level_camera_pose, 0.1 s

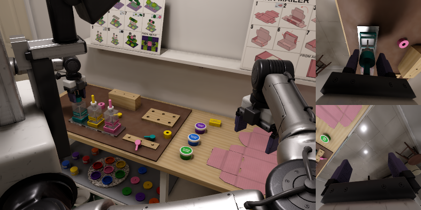R 261 401 528, 0 100 0, 50 0 -87, 94. L -382 585 1065, 1 100 -1, 57 0 82, 47. Base. Camera 728, 0 51 86, 100 -1 0
R565600382500600500550500413094 L405646516501600499557500582047 B500500500

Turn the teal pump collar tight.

L405646516501600500513500599047
